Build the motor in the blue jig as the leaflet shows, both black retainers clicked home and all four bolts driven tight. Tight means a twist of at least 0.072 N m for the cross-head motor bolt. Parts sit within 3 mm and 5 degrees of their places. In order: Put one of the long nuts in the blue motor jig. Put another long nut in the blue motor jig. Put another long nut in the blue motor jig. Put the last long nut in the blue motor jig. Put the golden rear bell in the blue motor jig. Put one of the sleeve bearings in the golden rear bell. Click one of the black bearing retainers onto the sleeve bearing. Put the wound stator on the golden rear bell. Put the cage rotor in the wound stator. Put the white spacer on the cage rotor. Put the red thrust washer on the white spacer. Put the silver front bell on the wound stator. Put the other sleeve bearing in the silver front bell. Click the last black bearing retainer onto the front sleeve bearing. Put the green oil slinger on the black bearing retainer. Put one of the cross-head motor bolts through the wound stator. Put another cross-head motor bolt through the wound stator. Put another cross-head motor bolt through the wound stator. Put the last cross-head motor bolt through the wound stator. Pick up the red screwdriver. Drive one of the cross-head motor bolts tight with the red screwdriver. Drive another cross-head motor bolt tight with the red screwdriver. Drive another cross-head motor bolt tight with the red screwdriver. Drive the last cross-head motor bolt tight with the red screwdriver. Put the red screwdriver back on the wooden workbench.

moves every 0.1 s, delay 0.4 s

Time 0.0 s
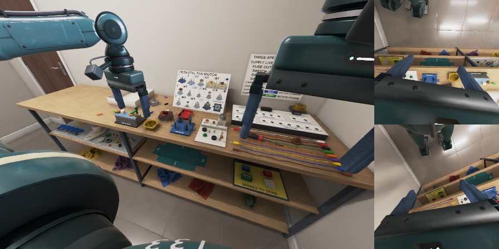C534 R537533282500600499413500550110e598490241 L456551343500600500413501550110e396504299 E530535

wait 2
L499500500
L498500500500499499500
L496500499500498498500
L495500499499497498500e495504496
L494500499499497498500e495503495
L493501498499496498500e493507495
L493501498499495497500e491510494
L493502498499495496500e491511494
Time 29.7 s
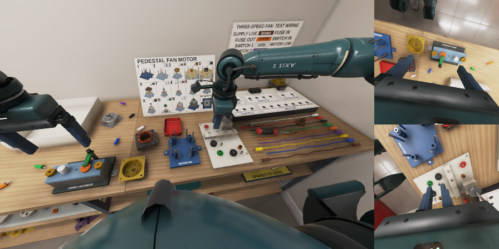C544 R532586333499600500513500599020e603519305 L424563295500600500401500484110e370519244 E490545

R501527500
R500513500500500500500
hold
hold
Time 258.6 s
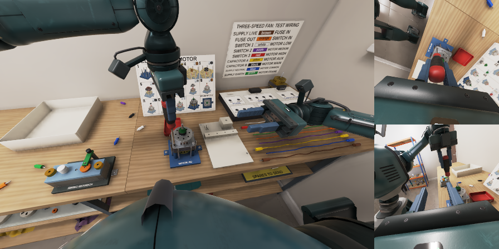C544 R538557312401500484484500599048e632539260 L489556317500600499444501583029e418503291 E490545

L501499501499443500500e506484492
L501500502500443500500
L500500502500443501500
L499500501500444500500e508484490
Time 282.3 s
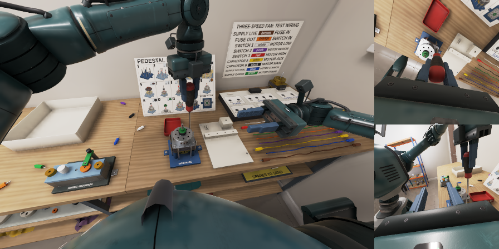C544 R538557312401500484484500599048e632539260 L503557339500600499590500544028e439513300 E490545

L501500499499443500500
L501500499499443500500e501491496
L501500499499443500500
L501500499500443501500
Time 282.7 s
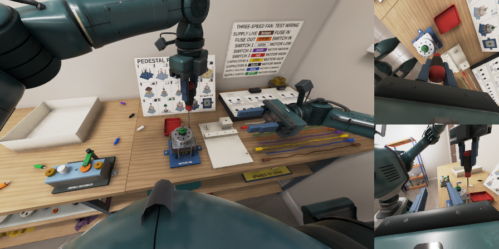C544 R538557312401500484484500599048e632539260 L503556339500600500544500590028e439510299 E490545

L501500499500443501500e502490495
L501500499500443500500
L501499500500443500500e503490495
L501500500499444500500
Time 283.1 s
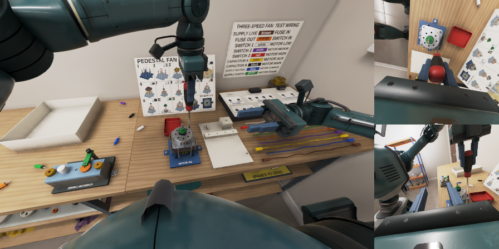C544 R538557312401500484484500599048e632539260 L503556338500600499461501592028e440506297 E490545

L502500501500444500500e504490495
L501500501500443500500
L501499500500443500500e505489494
L501500500499443500500
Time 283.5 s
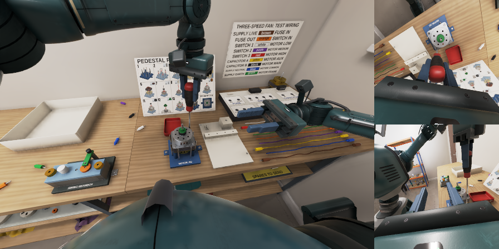C544 R538557312401500484484500599048e632539260 L503556338500600500405500531028e442502295 E490545

L501500501499443500500e507490493
L500500501500443500500
L500500501500443501500
L499500501500444501500e508490493
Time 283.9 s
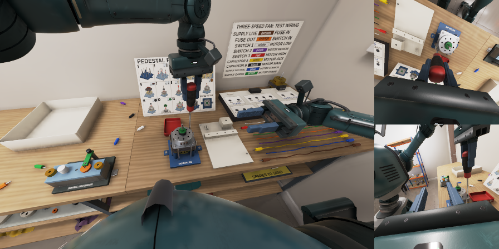C544 R538558312401500484484500599048e632539260 L504556338500600500414500449028e444498293 E490545

L499500502500444500500
L499500501500447500500e509489492
L500503500500466500500
L500505500500492500500
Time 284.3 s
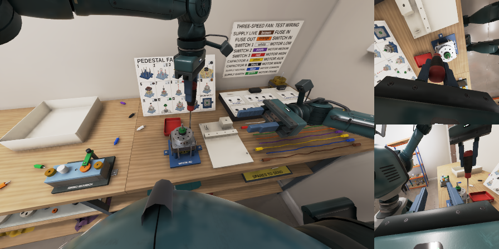C544 R538557312401500484484500599048e632539260 L504556339500600500483500402028e447494290 E490545

L500505500500522500500
L501504500500545500500
L501504499500556500500e492510507
L500504499500558499500e492510507
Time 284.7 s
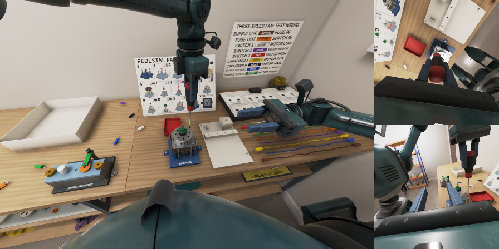C544 R538557312401500484484500599048e632539260 L504557339500600500542500409028e449491288 E490545

L500504499500558499500e491511508
L500504499500559500500e492512508
L499504499500559500500e492512507
L499504499500558500500e493512507
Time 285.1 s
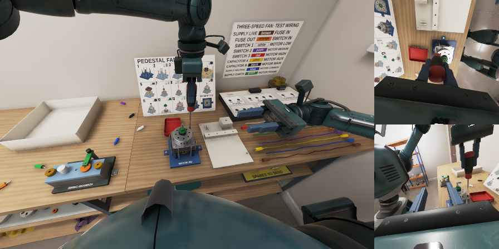C544 R538557312401500484484500599048e632539260 L504557339500600500479500402028e446495291 E490545

L499504500500558500500e493512506
L499504500500558500500e494512506
L498504500500558500500e494512506
L498504500500558500500e495512506
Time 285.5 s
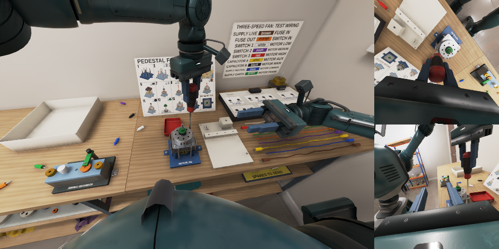C544 R538558312401500484484500599048e632539260 L504557339500600500412500452028e443499294 E490545

L498504501500558500500e496511505
L498504501500559500500e497511505
L498504501500559500500e497511505
L498504501501558500500e497511505
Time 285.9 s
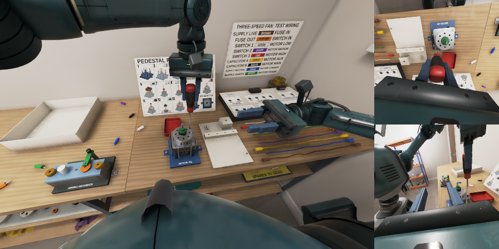C544 R538558312401500484484500599048e632539260 L503558338500600500406500535028e441504296 E490545

L499504502501558500500e498510504
L499504502500558500500e499510504
L499504502501558500500e498510504
L499504502501558500500e499510504
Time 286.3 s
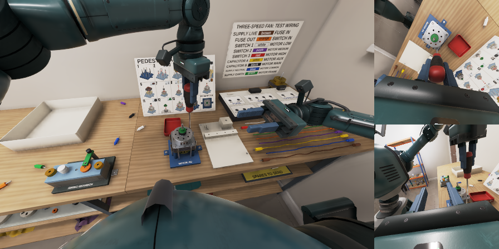C544 R538557312401500484484500599048e632539260 L503558338500600500466500594028e439508298 E490545

L499504502501558500500e500509504
L500504502501554500500e500508503
L500504502500535500500e501505502
hold
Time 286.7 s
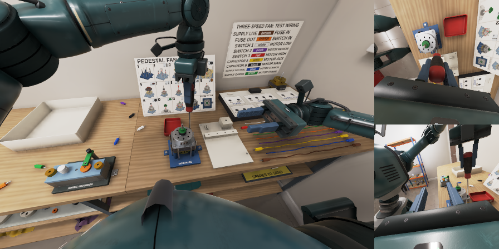C544 R538557312401500484484500599048e632539260 L503557339500600500548500588028e439511299 E490545

L499504501
L499504501501501500500
hold
hold
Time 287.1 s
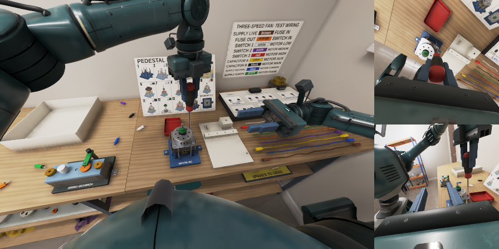C544 R538557312401500484484500599048e632539260 L503558339500600499590500543028e440513300 E490545

L499500501
L499497501500496501500
L499496501500476501500
L500496500500455501500
L500498498500446500500e500491497
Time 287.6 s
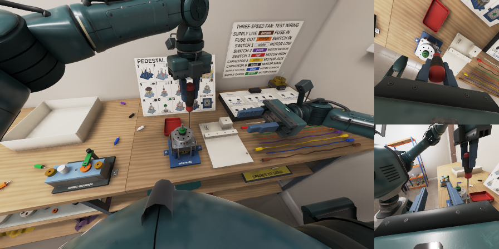C544 R538557312401500484484500599048e632539260 L503557339500600500590500543028e439513300 E490545

L500500498500444500500
L500500499500443500500
L501500499499443500500e502491497
L501500499499443500500
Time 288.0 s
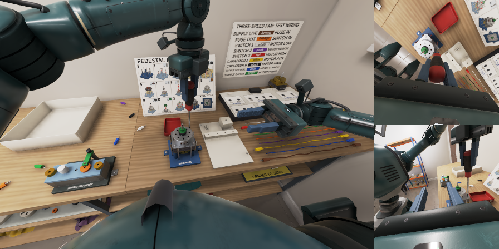C544 R538557312401500484484500599048e632539260 L503556339500600500554501584028e440510299 E490545

L501499499500443501500
L501500499500443500500e503490496
L501500500499443500500
L501500500499443500500
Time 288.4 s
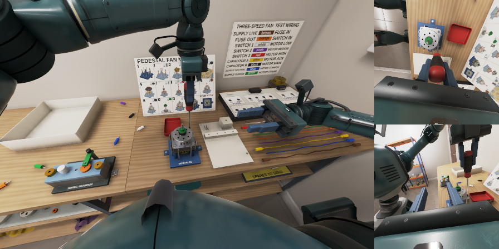C544 R538557312401500484484500599048e632539260 L503556338500600499472501596028e440507298 E490545

L501500500500443500500e504490496
L501500500500443500500
L501500500500443500500e505489494
L501500501499444500500
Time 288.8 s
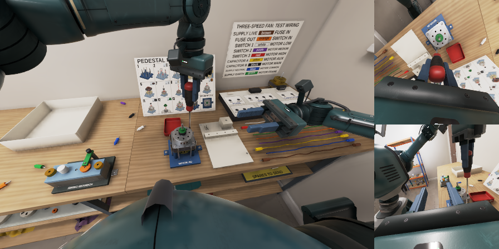C544 R538557312401500484484500599048e632539260 L503556338500600499409500541028e441504296 E490545

L501499501499444500500e507490495
L500500501500443500500
L500500501500443501500e507489493
L500500501499443501500
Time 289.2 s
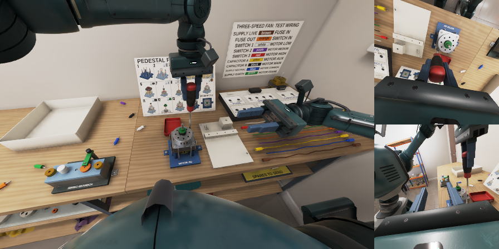C544 R538557312401500484484500599048e632539260 L504556339500600500409500459028e443499294 E490545

L500500501500443500500e509489493
L499500501500443500500
L499500500500447500500
L500503500500467500500
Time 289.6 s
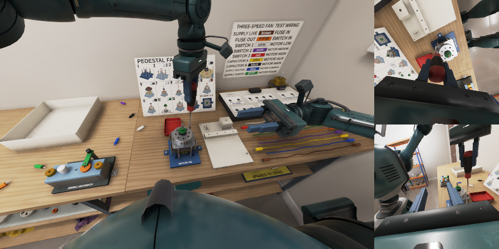C544 R538557312401500484484500599048e632539260 L504557339500600499472499404028e446495291 E490545

L500506500500492500500e504498499
L501505500500522500500e499504503
L501504500500545500500e494509507
L500504500500556500500e491511508
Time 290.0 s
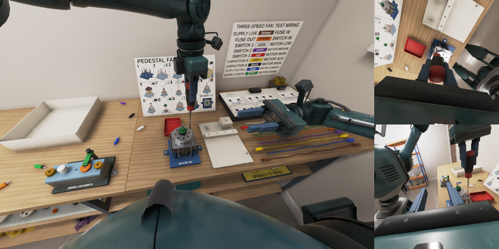C544 R538557312401500484484500599048e632539260 L504557339500600500541500409028e448492289 E490545

L500504500500558499500e490512508
L500504499501558499500e491512509
L500504499501558500500e492512508
L499504500500559500500e492512507
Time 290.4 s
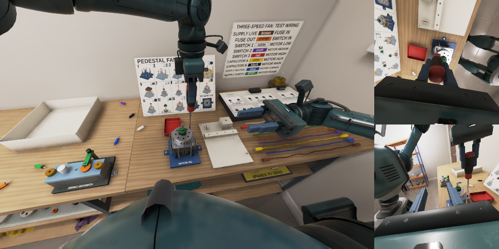C544 R538557312401500484484500599048e632539260 L504558339500600500489500401028e447494291 E490545

L499504500500559500500e493512507
L499504500500558499500e493512507
L499504500500558500500e494512506
L499504500501558500500e495512506
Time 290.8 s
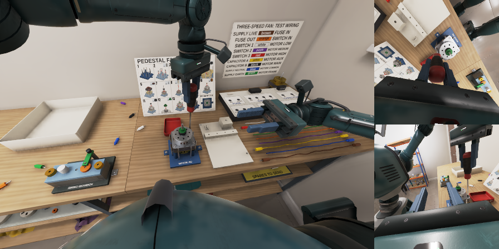C544 R538557312401500484484500599048e632539260 L504558339500600500418500443028e444498293 E490545

L499504500501558500500e495511505
L498504501500558500500e496511505
L498504501500559500500e496511505
L498504502500559500500e496511505
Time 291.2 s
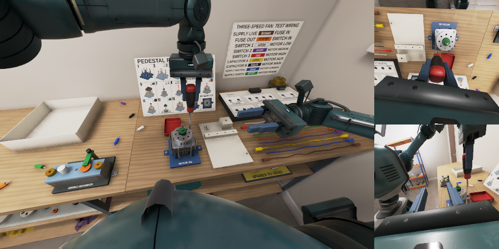C544 R538557312401500484484500599048e632539260 L504558338500600500403500525028e441503296 E490545

L498504502500558500500e497511505
L499504502500558500500e498510504
L499504502501558500500e498510503
L499504502501558500500e498510503
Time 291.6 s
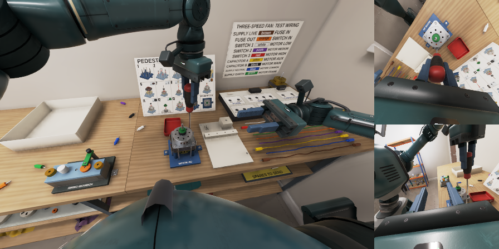C544 R538557312401500484484500599048e632539260 L503558338500600500456500590028e440507298 E490545

L499504502501558500500e498510504
L499504502501558500500e499509504
L499504502500554500500e499508503
L499504502500534500500
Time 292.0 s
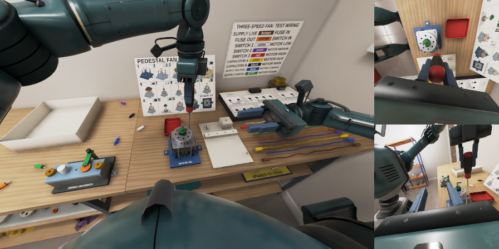C544 R538557312401500484484500599048e632539260 L503557339500600500539500592028e439510299 E490545

L499504501500513500500
hold
hold
L500500501
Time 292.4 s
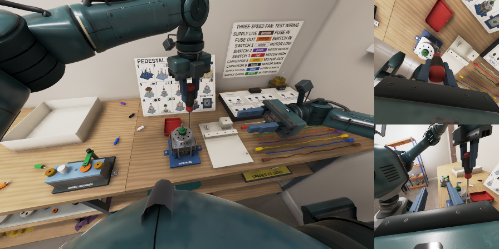C544 R538558312401500484484500599048e632539260 L503558339500600500589500545028e439513300 E490545

L500497501500496501500
L499496500500477501500
L499497499501455500500e500492498
L500498499500445500500
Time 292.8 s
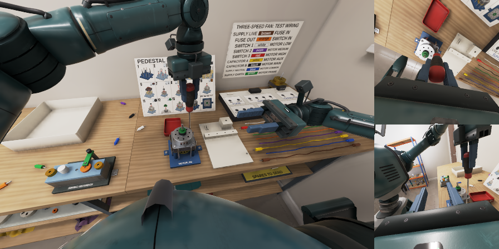C544 R538558312401500484484500599048e632539260 L503558339500600499590500543028e439513300 E490545

L500499499499444500500e501492497
L500500499499444500500
L500500499500443501500e501491496
L501500499500443500500
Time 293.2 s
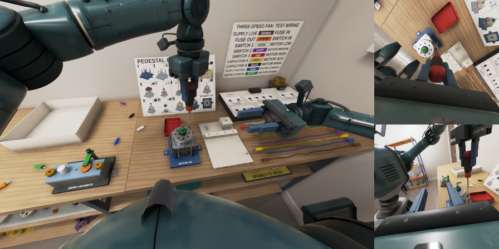C544 R538557312401500484484500599048e632539260 L503557339500600500553500585028e439511299 E490545

L502500499500443500500e502491496
L501500500499443500500
L501499500499443500500e503491496
L501500500499443500500
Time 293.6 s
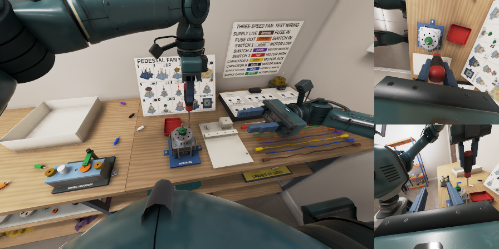C544 R538557312401500484484500599048e632539260 L503557338500600500472500596028e440507298 E490545

L501500500500443500500e504489495
L501500500500443500500
L501500500500443500500
L501500501499444500500e507490495
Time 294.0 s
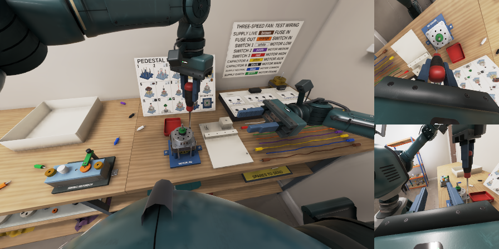C544 R538557312401500484484500599048e632539260 L503557338500600499409500541028e441504296 E490545

L501500501499443500500
L501499501500443501500
L500500501500444501500e507489493
L500500501500443500500
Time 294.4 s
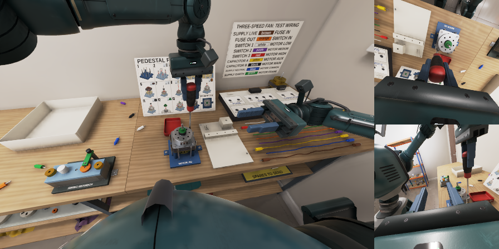C544 R538557312401500484484500599048e633539260 L504557339500600499409500459028e443499294 E490545

L500500500500443500500e507489492
L499500500499443500500
L499500501499447500500e509491493
L499503501500467500500
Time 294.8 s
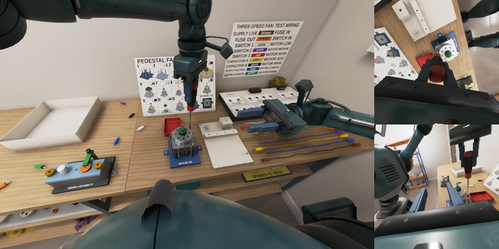C544 R538557312401500484484500599048e632539260 L504557339500600500472500404028e446495291 E490545

L500506500
L500505500500498500500
L501504500500500500500
hold
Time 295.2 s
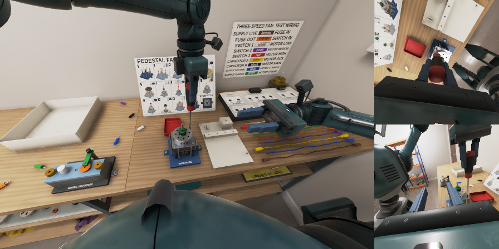C544 R538557312401500484484500599048e632539260 L504557339500600500541500409028e449491288 E490545

hold
L500504500500524500500
L501504500500548500500e492510508
L500504500500557499500e491511508
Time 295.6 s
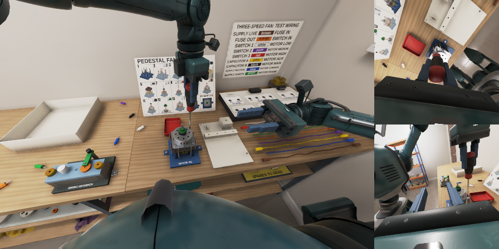C544 R538557312401500484484500599048e632539260 L504558339500600500543500410028e449491288 E490545

L500504500501558499500e491511508
L500504499501558499500e491511508
L500504499501558500500e492511508
L500503500500558500500e493512507
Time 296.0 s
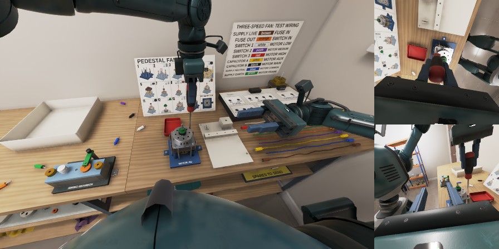C544 R538557312401500484484500599048e632539260 L504558339500600500490500401028e447494291 E490545

L499503500500558500500
L499503500500558499500e493512506
L499503500501558499500
L499503500501558500500e495511506
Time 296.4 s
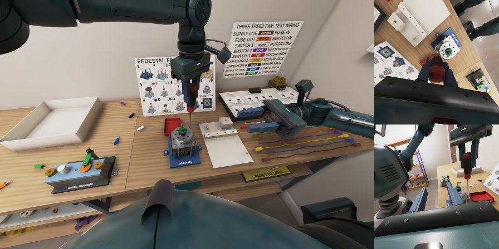C544 R538557312401500484484500599048e632539260 L504558339500600500418500442028e444499294 E490545

L499503501501558500500
L498503501500558500500e496510505
L498503501500558500500
L498503501501558500500e497510505
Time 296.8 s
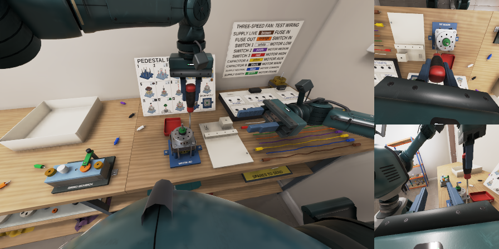C544 R538557312401500484484500599048e632539260 L504558338500600500403500524028e441503296 E490545

L499503501501558500500
L499503502500558500500e498509503
L499503502500558500500
L499503502501558500500e499508503
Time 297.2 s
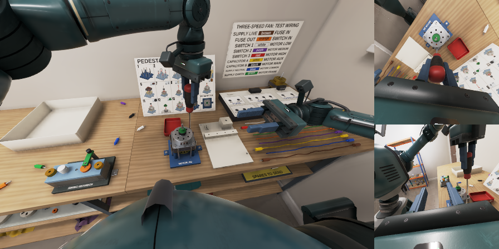C544 R538557312401500484484500599048e632539260 L503558338500600500454500589028e440507298 E490545

L499503502501558500500
L499503502500558500500
L499503503500558500500e499506502
L500503502501558500500
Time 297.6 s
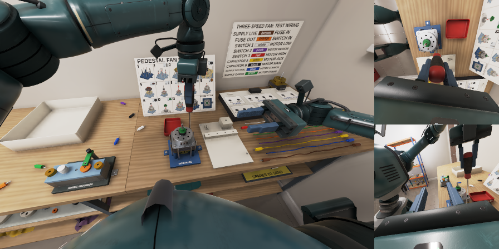C544 R538557312401500484484500599048e632539260 L503558339500600500537500593028e439510299 E490545

L500503502501555500500
L500503502501542500500
L499503502501528500500
L499503501501522500500e499502501
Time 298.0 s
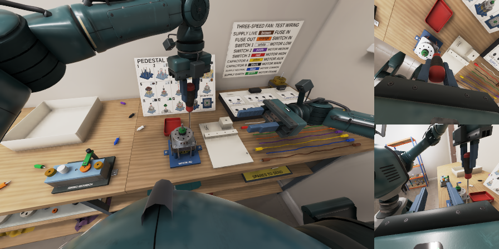C544 R538557312401500484484500599048e632539260 L503558339500600500594500534028e439513300 E490545

L499503501501520500500
L500503501501520500500
L500503502501520500500
L500503502501520500500
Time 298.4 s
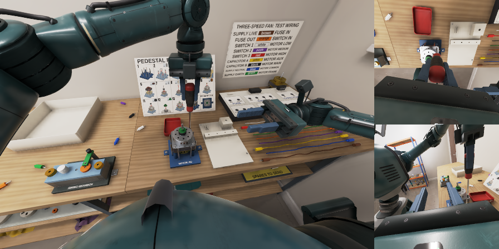C544 R538557312401500484484500599048e632539260 L503558339500600500599500486028e439515301 E490545

L500500500500499500500
hold
hold
hold
